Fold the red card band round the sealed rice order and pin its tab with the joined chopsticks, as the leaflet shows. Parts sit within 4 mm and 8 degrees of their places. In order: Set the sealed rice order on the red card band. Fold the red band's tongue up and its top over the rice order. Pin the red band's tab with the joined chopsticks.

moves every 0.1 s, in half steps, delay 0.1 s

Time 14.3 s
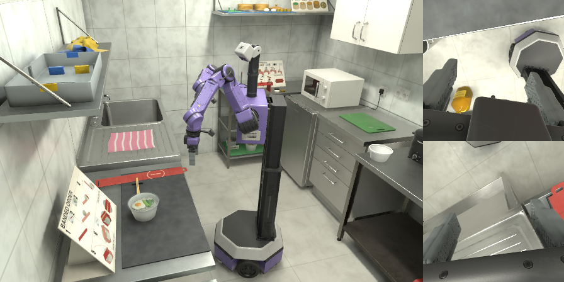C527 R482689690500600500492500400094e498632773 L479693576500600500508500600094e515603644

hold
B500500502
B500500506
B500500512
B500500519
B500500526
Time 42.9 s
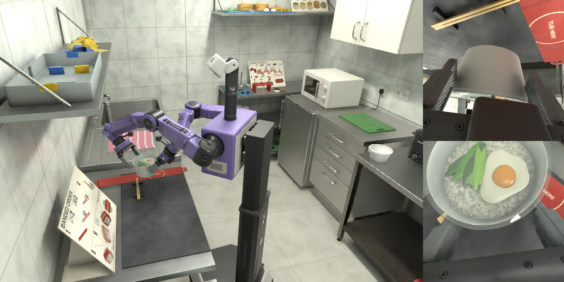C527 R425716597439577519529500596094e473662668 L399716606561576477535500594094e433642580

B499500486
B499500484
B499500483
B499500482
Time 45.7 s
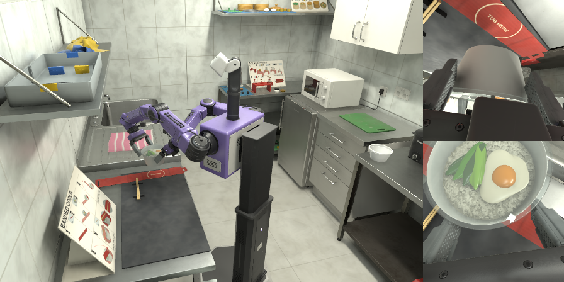C527 R431716621445577533551500586094e493662679 L407716636554576464555500583094e434642602

R493516505 L505518497
R495536506500496503500 L505538497500498497500
R496562507500494503500 L505564497
R495576509500492503500 L504578498499496499500
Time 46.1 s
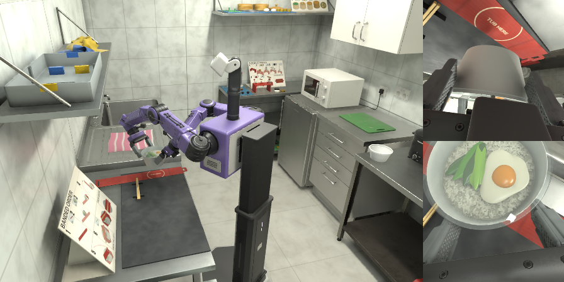C527 R431719621444577532550500587094e493663679 L407719635554576464555500584094e434643603

R495582509 L504586498499496499500
R495580509500494503500 L504584498
R495564506 L505566497
R497544503 L504546498
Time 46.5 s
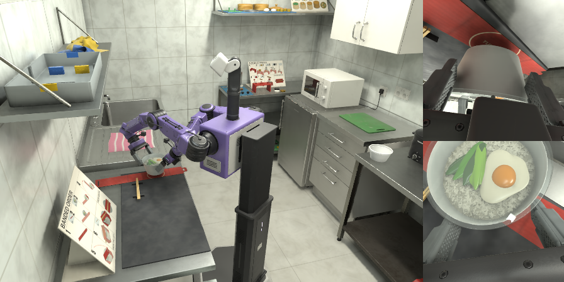C527 R431733622443577530547500588094e494672680 L407733636555576466553500585094e432653604

R508520497 L492522506
R525500490501498501500 L476506518500498500500
R547474480500494497500 L446492527505488510500
R561450477497488492496 L421488528510474519500
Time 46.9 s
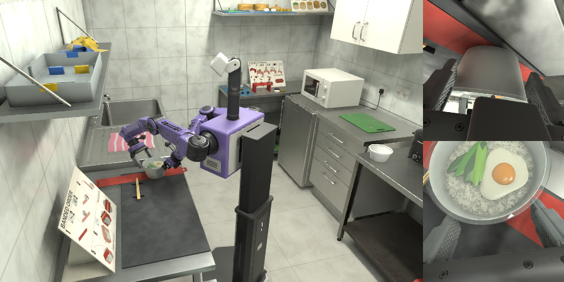C527 R434735620443576530546500589094e494672680 L404736638556576467552500586094e430662604

R567428482493476481500 L396488509514458532500
R565418494490466472487 L377488487516448539500
R553430515488456462500 L360490458515442546500
R540454536488450457488 L349494437513440549500
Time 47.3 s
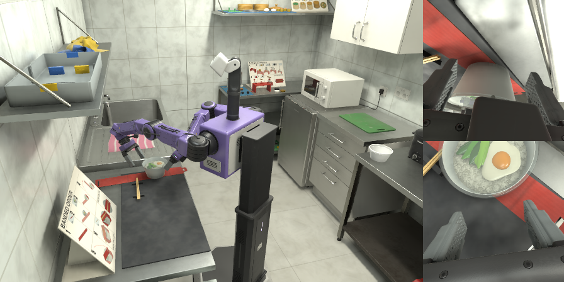C527 R444723618449584517532500595077e497667688 L386734638546587486529500596094e426662599

R530484554490446454500 L347502419507440549500
R528508565493446451495 L346510405503442548500
R534534573497446452500 L354520393500446545500
R544556577500446452500 L362526384497452543500
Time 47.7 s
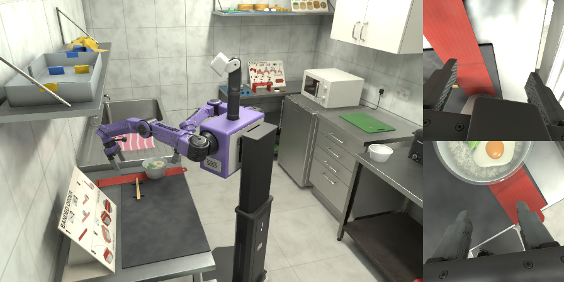C527 R449723628470595501503499600060e506668700 L362735625525597500497500600094e421657590

R557578578503448455500 L372530380495456539500
R562590574505450456500 L382530383493460534500
R554580562505460464500 L405526402493466529500
R542562546506470473500 L429520426494476522500
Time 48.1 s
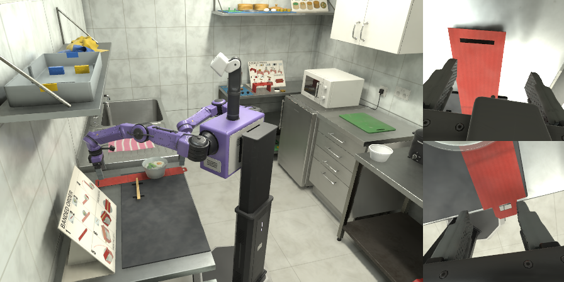C527 R457734638491600498478500598060e511670706 L345739609508600502477500597094e418660584

R524536527 L458512457495486514500
R513518512504492493500 L479506478
L493502493499498504500
hold
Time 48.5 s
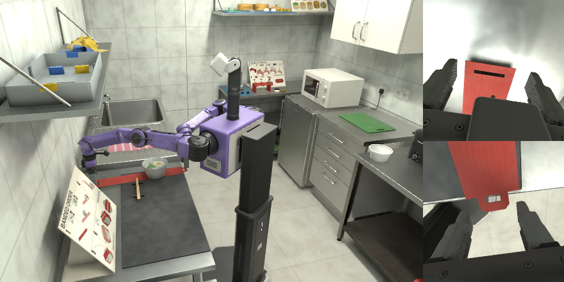C527 R461740642500600499468501595060e513672707 L338741602501600500469500595094e416664580

hold
hold
R500510500 L501510499
R500522503 L501520499501498501500
R500536503 L501532496
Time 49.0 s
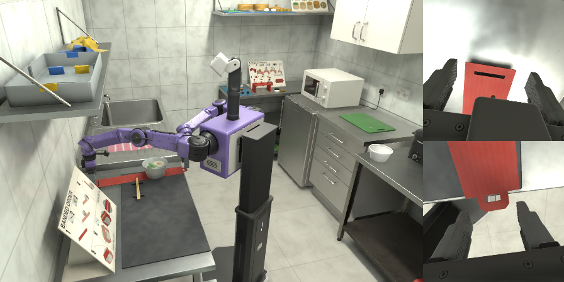C527 R461740642500600500468500595060e513671707 L338741602500600500469500595094e416664580

R500542503 L500536497
R499538501 L500532497
R500528500 L499524499
R500518500 L501516499
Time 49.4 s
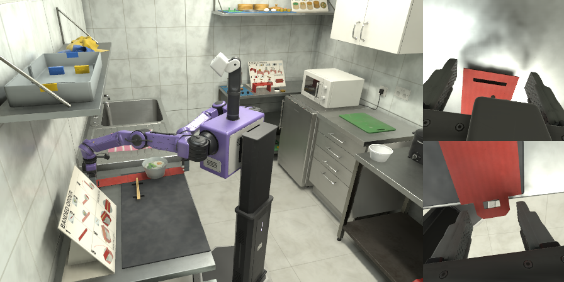C527 R461747643500600500468500595060e513675706 L338747601500600500468500595094e416668580

R500510500501500501483 L500510500500500500483
hold
L500502500
hold
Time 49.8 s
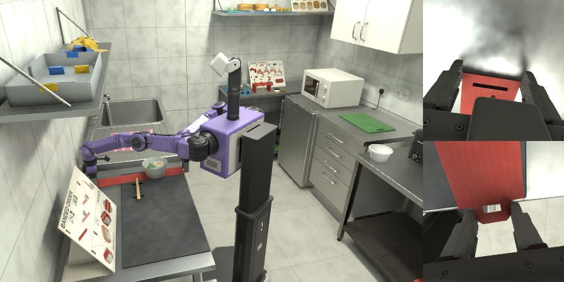C527 R461749643500600500468500595046e513676706 L338749601500600500468500595079e416670579

R500500500 L500500500500500500497
R500490500500500500497
R499478499 L500500500
R494456497
R488438495
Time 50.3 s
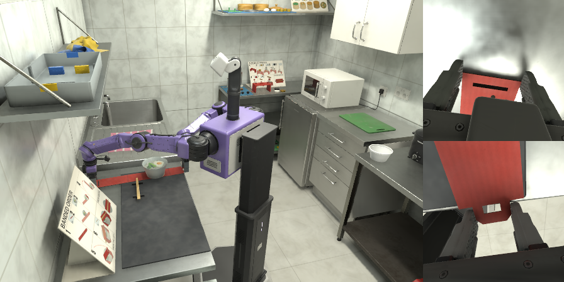C527 R461748643500600500468500595046e513675706 L338749601500600500468500595079e416670579

R475424491499500501500e488470492
R464420486
R449422482
R436428478
